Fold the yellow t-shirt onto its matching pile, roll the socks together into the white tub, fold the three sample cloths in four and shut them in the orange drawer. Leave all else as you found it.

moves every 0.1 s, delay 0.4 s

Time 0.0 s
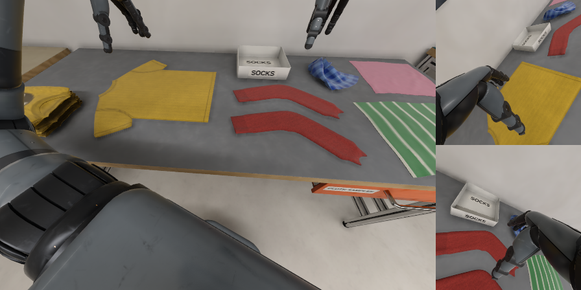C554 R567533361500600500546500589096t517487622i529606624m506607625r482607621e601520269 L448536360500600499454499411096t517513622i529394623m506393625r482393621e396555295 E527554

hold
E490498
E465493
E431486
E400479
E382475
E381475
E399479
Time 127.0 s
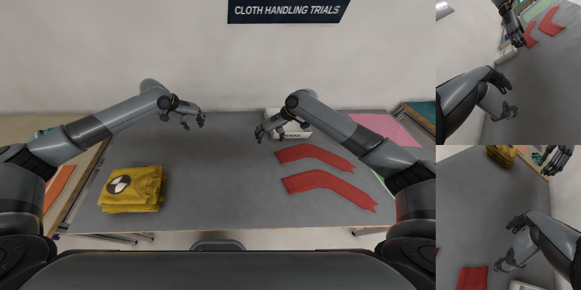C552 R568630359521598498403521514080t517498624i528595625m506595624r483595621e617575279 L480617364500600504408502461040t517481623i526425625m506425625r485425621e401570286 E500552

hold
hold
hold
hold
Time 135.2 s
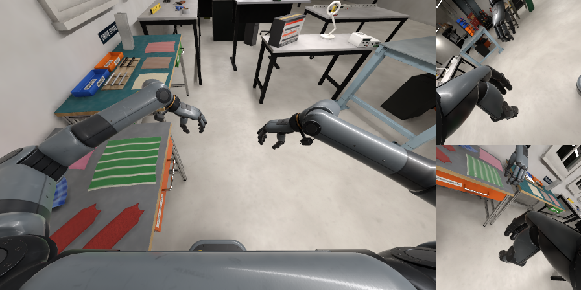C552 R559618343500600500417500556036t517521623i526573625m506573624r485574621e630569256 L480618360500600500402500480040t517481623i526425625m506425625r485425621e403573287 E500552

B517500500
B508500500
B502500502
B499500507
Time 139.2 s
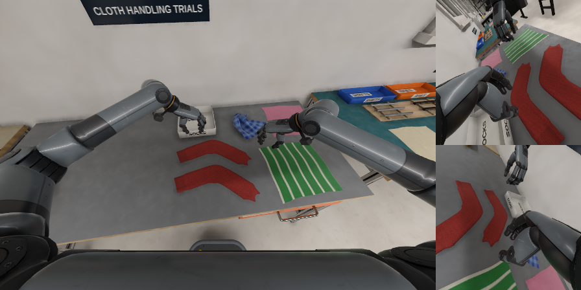C552 R559618343500600500417500556036t517521623i526573625m506573624r485574621e630569257 L480618360500600500402500479040t517481623i526425625m506425625r485425621e403573287 E500552

B500500514
R501500499 B500500507
L501500500
hold
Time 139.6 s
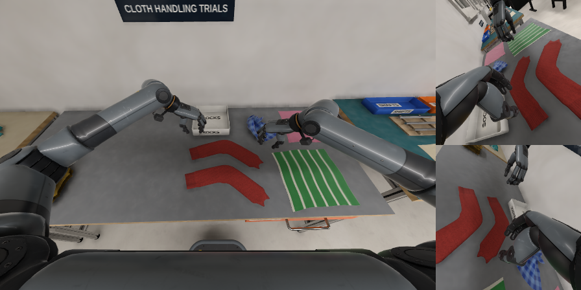C552 R559618343500600500417500556036t517521623i526573625m506573624r485574621e630569257 L480618360500600500402500479040t517481623i526425625m506425625r485425621e403573287 E500552

hold
hold
hold
R499506500 L500506500m500501500r500502500
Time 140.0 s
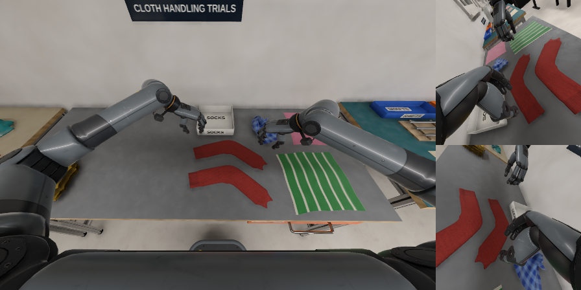C552 R559618343500600500417500556036t517521623i526573625m506573624r485574621e630569257 L480618360500600500402500479040t517481623i526425625m506425625r485425621e403573287 E500552

R499512501500501500500 L501513501500499500500t500495500i500503500m500502500
R499517502500502500500 L502518501t500499501i500502500
R499518502 L502520502500499500500t500495499i500504499m500502499
R499521502500502500500 L502522502500499500500t500501500i500501500m500501500
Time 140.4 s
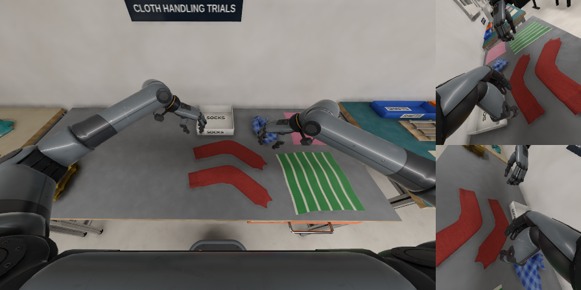C552 R559618343500600500417500556036t517521623i526573625m506573624r485574621e630569257 L480618360500600500402500479040t517481623i526425625m506425625r485425621e403573287 E500552

R499523502500502500500 L502524501500498500500
R499524502500502500500 L502525501
R499525502501502500500 L502526502500498500500i500499500
R499526502500502500500 L503527502
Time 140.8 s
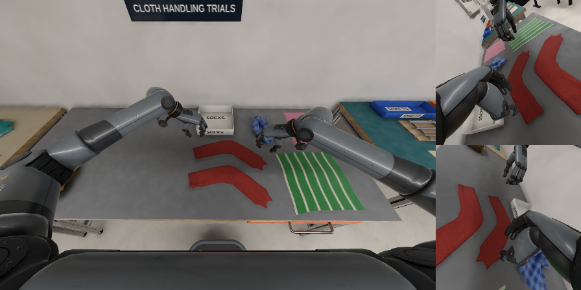C552 R559626344500600500419500558036t517521623i526573625m506573624r485574621e629572257 L481627360500600500402500478033t517477623i526428624m506427624r485426621e404576287 E500552

R499525502500503500500 L503527502501498500500
R498524502 L502526502
R498524502501502500500 L501525501500499500500
R498522502501502500500 L502523501500499500500
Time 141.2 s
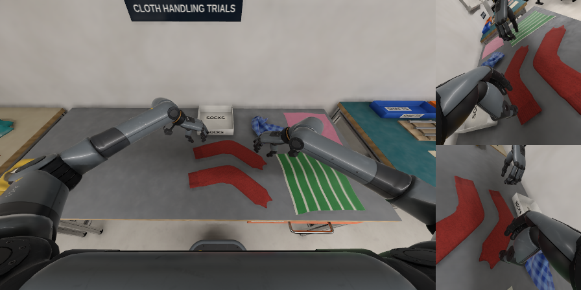C552 R558637345500600500420500561036t517521623i526573625m506573624r485574621e627578257 L482638361500600499403500475035t517479623i526427625m506427625r485426621e407580286 E500552

R499520501500502500500 L503520502500498500500
R500517501 L503518501
R500513501500501500500 L501515501
R499508501 L500508500
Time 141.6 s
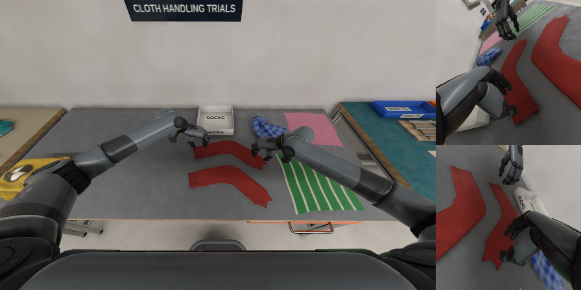C552 R558647346500600500423500563036t517521623i526573625m506573624r485574621e624584257 L483649362500600500404500473036t517479623i526427625m506427625r485426621e410585286 E500552

L500502500
hold
hold
L500500500
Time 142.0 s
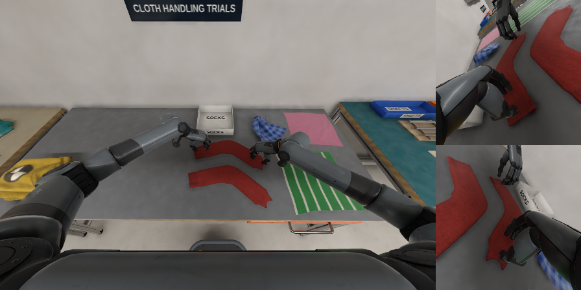C552 R557654347500600500424500565036t517521623i526573625m506573624r485574621e622587257 L484656362500600499404500472036t517479623i526427625m506427625r485426621e413588286 E500552

R500503500 L500502500
R499505500 L500505499
R499506500 L500507499
R499506501 L500506499
R499506501 L500506499
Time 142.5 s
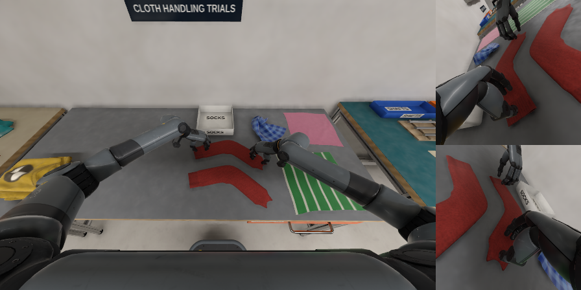C552 R557654347500600500424500565036t517521623i526573625m506573624r485574621e622588258 L484656362500600500404500472036t517479623i526427625m506427625r485426621e413588286 E500552

R499506501 L500506499
R499505500 L500505500
R500504500 L500504500
R500504499 L500503500
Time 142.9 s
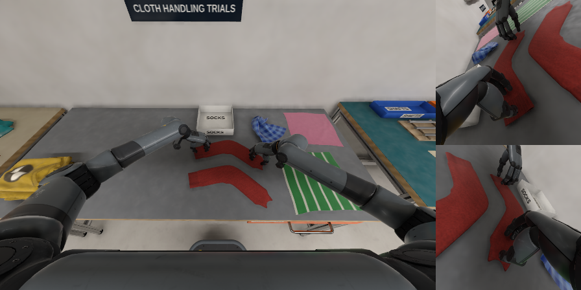C552 R557657347500600500424500565036t517521623i526573625m506573624r485574621e621589258 L484659362500600500404500472036t517479623i526427625m506427625r485426621e413589286 E500552

R500503499 L500503500
R500504499 L500504500
L500504500
Ri500501500m500500501 Lm500499500
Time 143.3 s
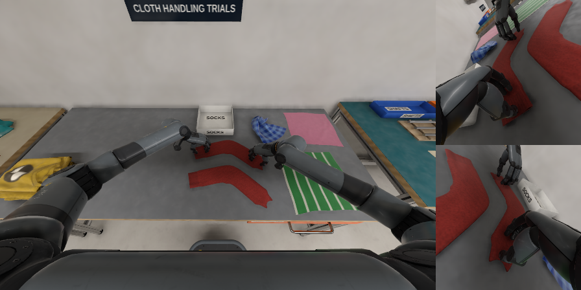C552 R557659347500600500424500565036t517521623i526573625m506573624r485574621e620590258 L484661362500600500404500472036t517479623i526427625m506427625r485426621e414590286 E500552

L500504500t499500500
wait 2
R500505500 Lm500498500
Rt500499501
Ri500502501
L499504500i500499501
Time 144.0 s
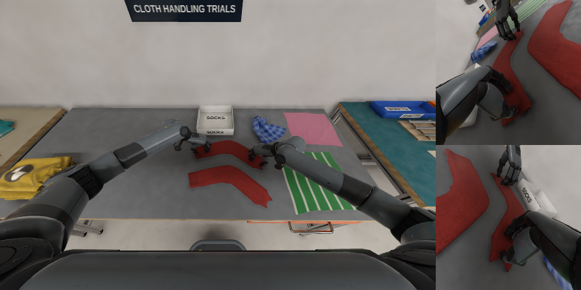C552 R556659348499600501424499565035t517521623i526572624m506573624r485574621e620591258 L484662362500600500404500472035t516480623i526428624m506427624r485426621e415591286 E500552

Rt500501500i500501501m500500501
Rt500506500i500495500m500495500r500495500 L500504500t500495500i500504500m500504500r500505500
R500504500i499494500 L501505500i499506500
R499504500t500506500i499494500m500494500r500495500 L501505500m500504500r500505500
R499504501t500506500i499494500m500495500r500495500 L501504500t501496500i499505500m500504500r500505500
R499504501i499494500m500495500r500495500 L501504500t501496500i499506499m500504500r500505500
R499505501t500506500i499494500m500495500r500495500 L501505501i499506499m500504500r500505500
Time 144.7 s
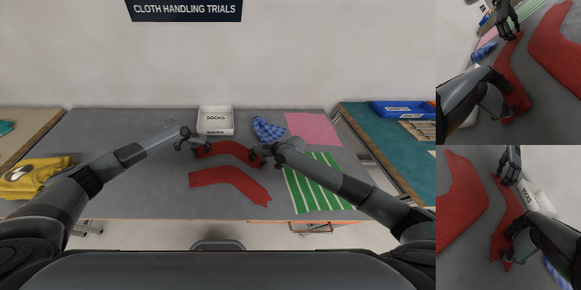C552 R556659348499600501424499565031t517523624i526570625m506570625r485571621e620591259 L484662362500600500404500472032t516477623i526429625m506428624r485429621e415591286 E500552

R499504501t500506500i499494500m500495500r500495500 L501504501t500496500i500505500m500504500r500505500
R499504501t500506500i499494500m500495500r500495500 L501504501t500496500m500504500r500505500
Rt500506500i499493500m500495500r500495500 L502504501t500496500i500504500m500504500r500505500
R500505501t500507500i499493500m500495500r500495500 Lt500496500i500504500m500504500r500505500
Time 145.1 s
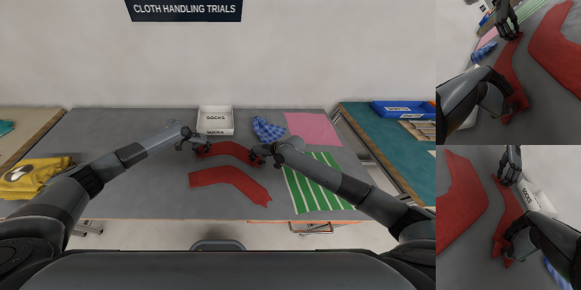C552 R555659348499600500424499565018t517529624i525563625m506564625r486565621e619591259 L485662362500600500404500472022t517473623i525435624m506433624r486435621e415591286 E500552

R500505502t500507499i499493499m500495500r500495500 L501504500t500496500i500504500m500504500r500505500
R500504502t500507499i499493498m500494500r500495500 L502505501t500495500i500504500m500504500r500505500
R499504501t500504499m500494499r500495500 L502505501t500495500i500505500m500504500r500505500
R499504502i500497499m500494499r500495500 L501504501t500495500i500504500m500504500r500505500
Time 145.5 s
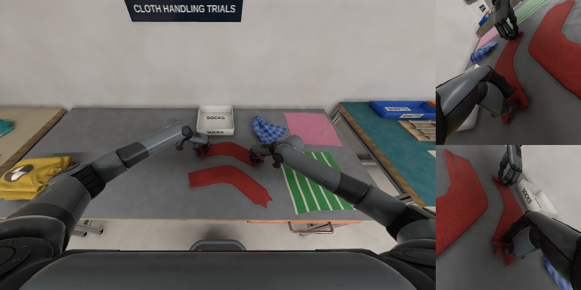C552 R555659349499600500424499565004t517536624i524555626m506558625r486559621e619591260 L486662363500600500404500472013t517469624i525441624m506438624r486441621e416591287 E500552

Rt501506498m500498499r501494500 Lt500494500i500505500m500504500r500505500
Rt502521493i499490496m500495497 Lt501494500i500505500m500505501r500504500
Rt504534485i499482492m500492495 L500505500t501493499i500505499m500505500
Rt506542479i498477489m500488494 Lt501497499i500505499m500506500
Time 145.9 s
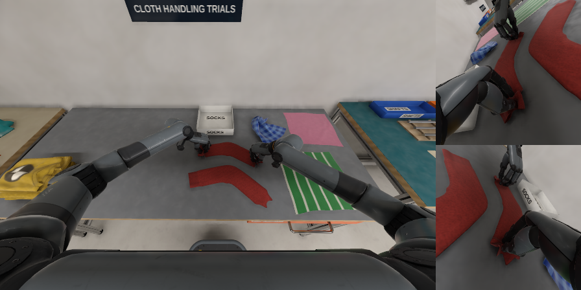C552 R554659350500600500424500565000t516537625i524552625m506553625r487552621e618592261 L487662363500600500404500472004t516465624i524446625m506443624r487448621e417591288 E500552

L499505500t501494498i500503499m500502499
Lt502479493i499511496m500505497
Rt507540478 Lt505465485i499518492m500508495
R500504500 L498505500500499500500t506458479i498523489m500511494
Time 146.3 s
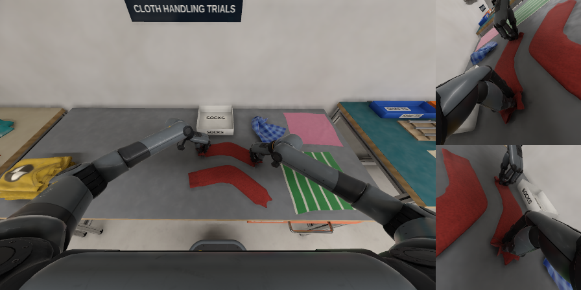C552 R554659350500600500424500565000t516538625i524551625m506553625r487548621e618592261 L487661363500600500404500472000t516464625i524448625m506447625r487452621e417591288 E500552

hold
hold
hold
R500497500 L499498500
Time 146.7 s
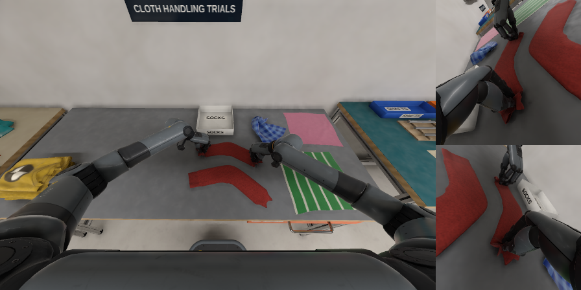C552 R554659350500600500424500565000t516539625i524551625m506554625r487547621e618592261 L487661363500600500404500472000t516463625i524449625m506448625r487452621e417591288 E500552

R500490500m500487493 L499490500
R500483500t507537480 L500483500
R500478498m500486493 L500479499t507460479m500512494
R500477496 L500478497
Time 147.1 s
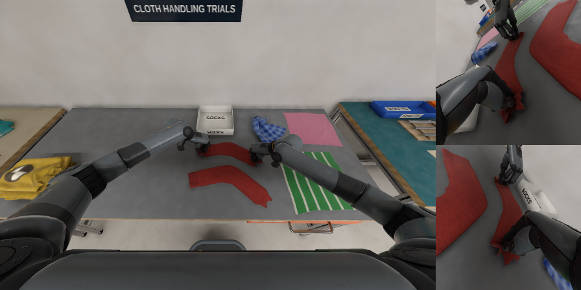C552 R554659350500600500424500565000t516539624i524551625m506554625r487547621e618592261 L487661363500600501404500471000t516463625i524449625m506448625r487452621e416591287 E500552

R500478496 L500479497499500500500
R500479496 L500480497
R500480495 L500480497m500513493
R500480493500501500500 L500479495
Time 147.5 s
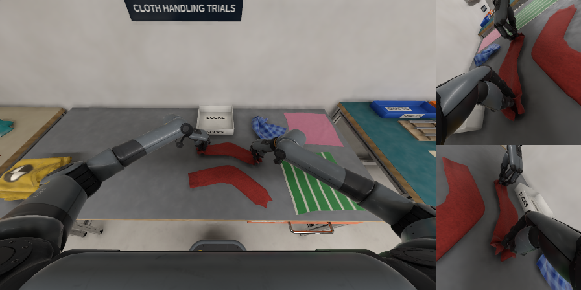C552 R554651349500600500424500565000t513546622i523545623m506555626r487547621e620589260 L487654362500600500404500471000t514461624i524449625m506447625r487452621e414589287 E500552

R499480491 L499479494
R499481488499501500500 L499481491500501500500
R499483486499502500500 L498482489500502501500
R498484484500502500500 L498483488500503500500
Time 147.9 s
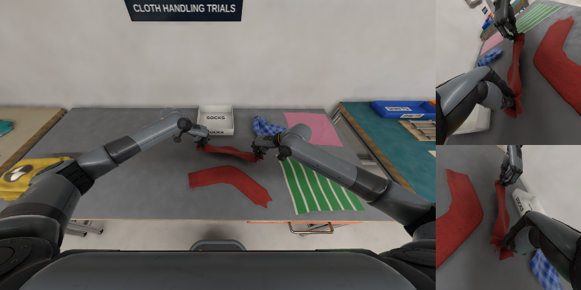C552 R554642346500600500424500565000t513546622i523545623m506556627r487547621e623585258 L487645361500600499404500471000t514461624i524449625m506447625r487452621e411586286 E500552

R498485482500502500500 L498484487500503500500
R499487482500502500500 L498486485
R498489483500502500500 L498488486499502500500
R498491485500502500500 L498490488499503500500
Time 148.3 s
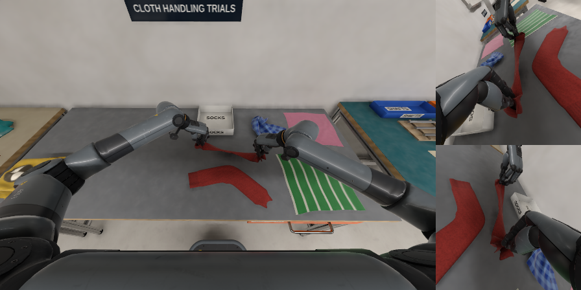C552 R554634341500600500426500567000t513546622i523545623m506556627r487547621e626581255 L487637357500600500404500473000t514461624i524449625m506447625r487452621e407583285 E500552

R499494487499502499500 L499492490
R500497492 L500495494500501500500
hold
R500500500 L500500500
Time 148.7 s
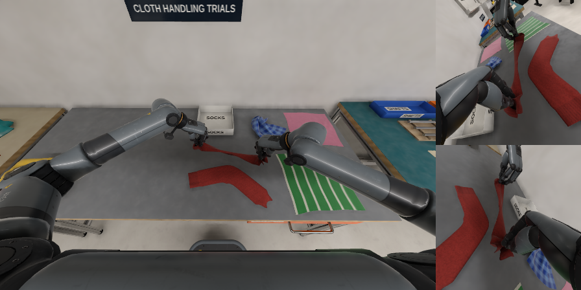C552 R553629334500600500428500569000t513546622i523545623m506556627r487547621e629577250 L486631351500600500403500477000t514461624i524449625m506447625r487452621e403581283 E500552

hold
hold
hold
hold
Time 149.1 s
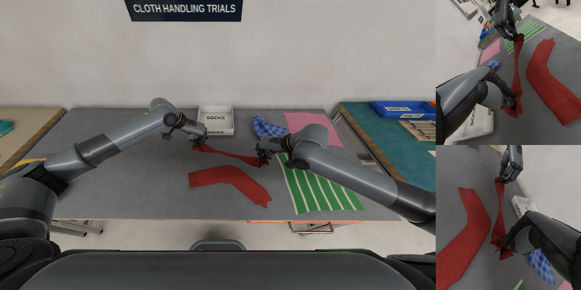C552 R553628331501600499429501570000t513546622i523545623m506556627r487547621e630575248 L486629349500600500402500478000t514461624i524449625m506447625r487452621e401580282 E500552

hold
L500501499
R499502496 L500503496
R499504491501500501500 L500505491
R500507487 L499507488
R500508486 L499508486
R499509485 L500510485e493500491
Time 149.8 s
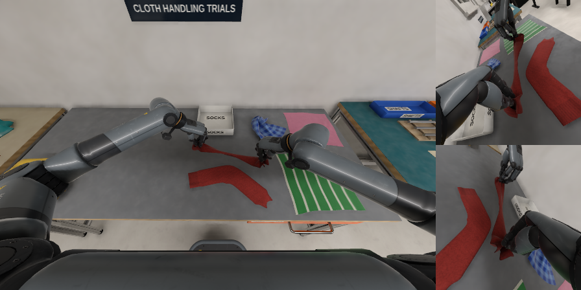C552 R553628331501600499429501570000t513546622i523545623m506556627r487547621e630575248 L486629349500600499402500478000t514461624i524449625m506447625r487452621e401580281 E500552

R499511484 L500512484
R499512483 L500512484
R499513483 L499513483
R499514483 L499515483
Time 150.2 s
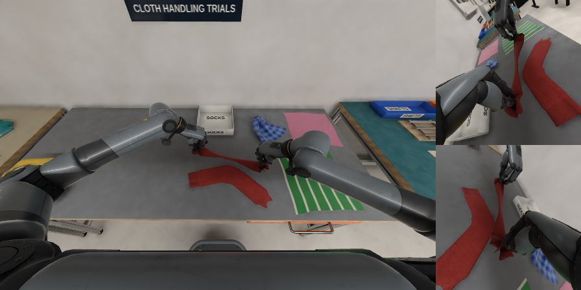C552 R552630326500600500429500570000t513546622i523545623m506556627r487547621e631575244 L485632344500600500402500478000t514461624i524449625m506447625r487452621e400581278 E500552

R498515483 L499516483
R498516483 L500516484
R498517484 L500517485
R499517486 L500518486
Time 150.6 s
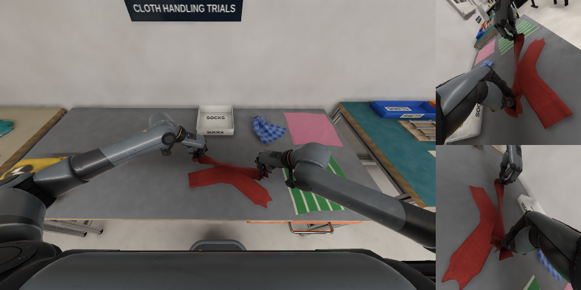C552 R552635319500600500429500570000t513546622i523545623m506556627r487547621e631575238 L485637337500600500402500478000t514461624i524449625m506447625r487452621e397582274 E500552

R500517487 L499518488
R499517489 L499518490
R499517491 L499518491
R499516493 L500517493
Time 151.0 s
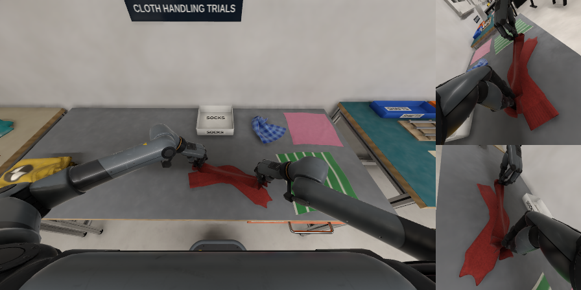C552 R551642312499600500429500570000t513546622i523545623m506556627r487547621e631577232 L485644330500600499402500478000t514461624i524449625m506447625r487452621e395584269 E500552

R499515494 L500516494
R499514494 L500514495
R499512496 L500511496
R500507498 L500507498501500500500
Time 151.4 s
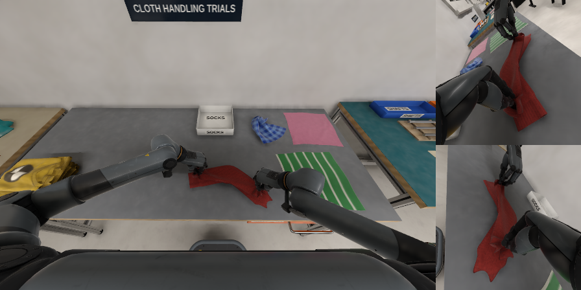C552 R551650307500600500429500570000t513546622i523545623m506556627r487547621e629581228 L485652325500600499402500478000t514461624i524449625m506447625r487452621e395587266 E500552

R500502499
hold
hold
R500502500t509532482 L499501500t508462480m500513493
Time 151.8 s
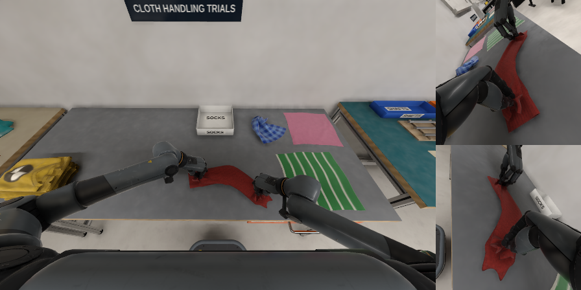C552 R551656305500600500429500570000t513546622i523545623m506556627r487547621e627584225 L485658323500600499402500478000t514461624i524449625m506447625r487452621e396589264 E500552

R501503499t507519490i499493496m500492494r499507501 L498503500t506474488i499511495m500505496r499494501
R502503499t504493500i501512501m500507498r499516501 L498503499t503499497i501493500m500491499r499487501
R502502498t502477502i502524502m500515499r498524500 L498502499t503518500i502480500m500483500r498478500
R502501498t504474502i502524501m500514498r498519500 L498501499t503521500i502480500m500485500
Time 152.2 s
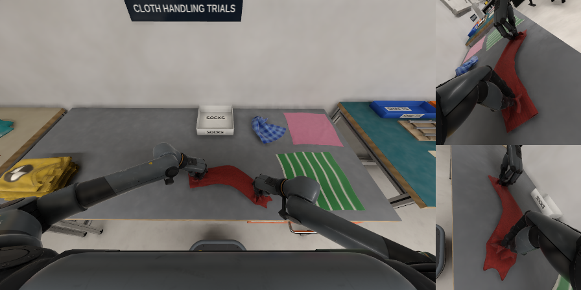C552 R551656305500600500429500570000t513546622i523545623m506556627r487547621e627584225 L485659323500600500402500478000t514461624i524449625m506447625r487452621e396590264 E500552

Rt503479502i502518501m500511500r499511499 L497501500t501519501i502483499m500487500r499491499
R501500499t501491500 L497500500t500508500m500495500r499494500
R502500498 L497500499t500502500
R502500497 L498500499i500499500
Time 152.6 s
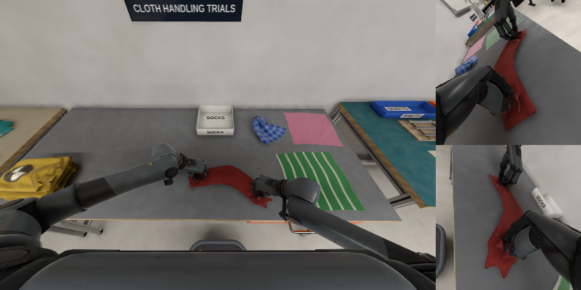C552 R551657304500600500429500570013t515534623i525561625m506566625r486567622e627584225 L484660323500600500402500478015t517468623i525437625m506435625r486435622e396590263 E500552

R502500497 L497500499t500499500i500501501
R502500498 L497500499
R502500498 L497500499
R502500498 L497500500
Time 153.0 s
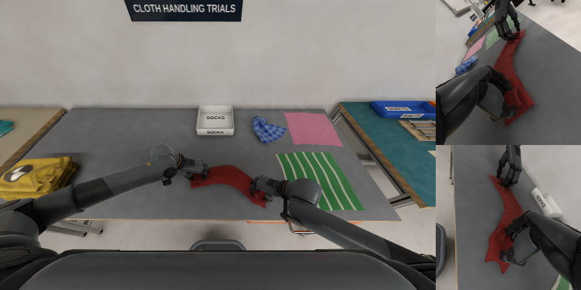C552 R552657304500600500429500570037t517520624i526573625m506573625r485573621e627583224 L483660322500600500402500478038t517480623i526426624m506427625r485427621e395589263 E500552

R502500499 L498500500
R502499499 L498499500
R502497498 L498497499
R501493498 L499492499
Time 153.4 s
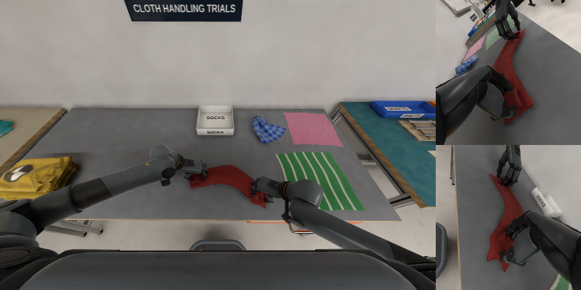C552 R553658302500600500429500570037t517520624i526573625m506573625r485573621e628582223 L482660322500600500402500478036t517480623i526427625m506427625r485427621e394588262 E500552

R501490498 L499486499
R501486499 L499481500
R501485499 L499481500
R501490499 L500488500
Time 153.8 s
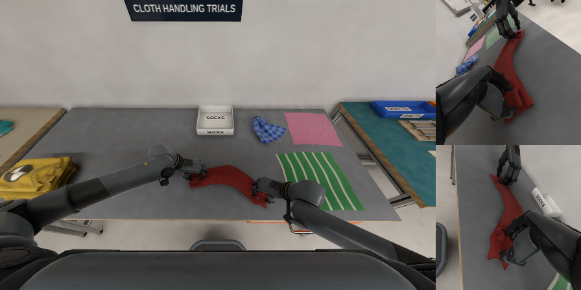C552 R554657302500600500429500570037t517520624i526573625m506573625r485573621e628580223 L481659322500600500402500478036t517480623i526427625m506427625r485427621e394588262 E500552

L500496499
hold
hold
R500502501 L497495501500499500500
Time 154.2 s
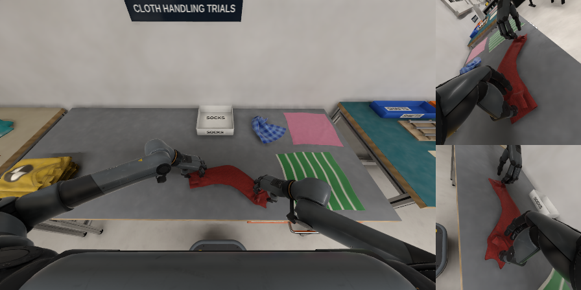C552 R554651301500600500429500570037t517520624i526573625m506573625r485573621e630576223 L481652322500600500402500478036t517479623i526427625m506427625r485427621e392584262 E500552

R501505501 L493489502500498500500
R501506501 L491485502500497500500
R501507501 L490483502500496500500
R501507501 L489483502499496500500
R501507501 L489483502499496500500
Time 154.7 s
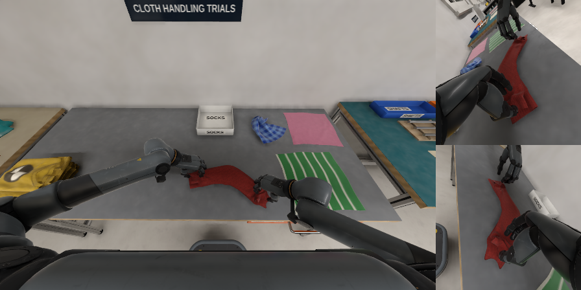C552 R554651301500600500429500570037t517520624i526573625m506573625r485573621e630576223 L480650322500600500402500478036t517479623i526427625m506427625r485427621e391583261 E500552

R501506501 L490485502500496500500
R501505501 L492488501500497500500
L495493501
R500501500
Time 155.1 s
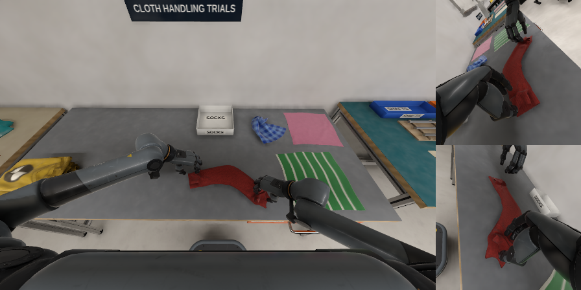C552 R555654302500600500429500570037t517520624i526573625m506573625r485573621e630577223 L476643323500600500404500473036t517479623i526427625m506427625r485427621e388578260 E500552

hold
hold
R500500500
R500502500
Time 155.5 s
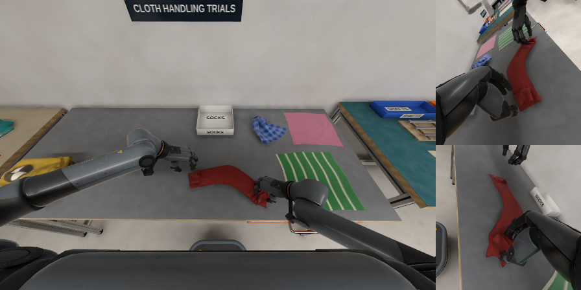C552 R555656302500600500429500570037t517520624i526573625m506573625r485573621e629578223 L472638324500600500405500468036t517479623i526427625m506427625r485427621e386574258 E500552

R500504500
R500505500
R500505500
R500505500
R500505500
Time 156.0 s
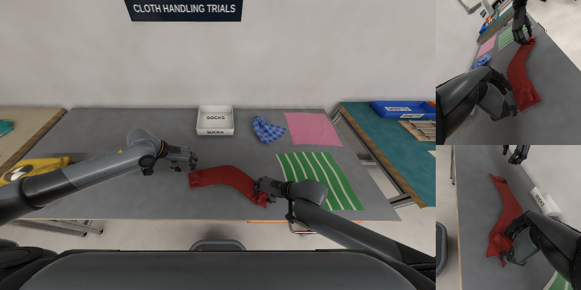C552 R555657302500600500429500570037t517520624i526573625m506573625r485573621e629579223 L472638324500600500405500469036t517479623i526427625m506427625r485427621e386574258 E500552

R500505500
R501505499
R501504499i500501500
hold
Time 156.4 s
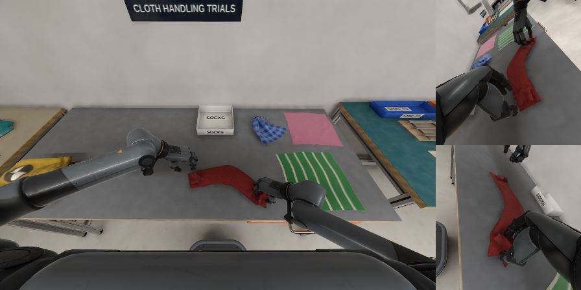C552 R555659302499600500429499570037t517520624i526573625m506573625r485573621e628580223 L472638324500600500405500469036t517479623i526427625m506427625r485427621e386574258 E500552

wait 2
Rt500501500
Ri500502500
Rm500502501
hold
Rt500503500i500499501m500498501r500497500
R500503500t500505500i500497500m500496500r500495500
R500503501i500496500m500495500r500495500
R500504501t500504500i500496500m500495500r500495500
R500504501t500504500i500496500m500496500r500495500
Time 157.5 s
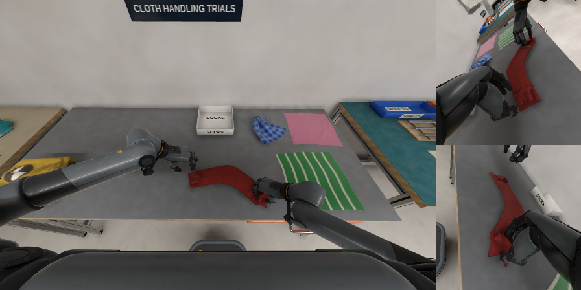C552 R555659303499600501429499570035t517521624i526573624m506572624r485573621e628581223 L472638324500600500405500469036t517479623i526427625m506427625r485427621e386574258 E500552

R500504500t500504500i500497500m500496500r500495500
R500504500t500504500i500497500m500496500r500495500
R500504501t500504500i500497501m500496501r500495500
R500504501t500504500i500497501m500496501r500495500
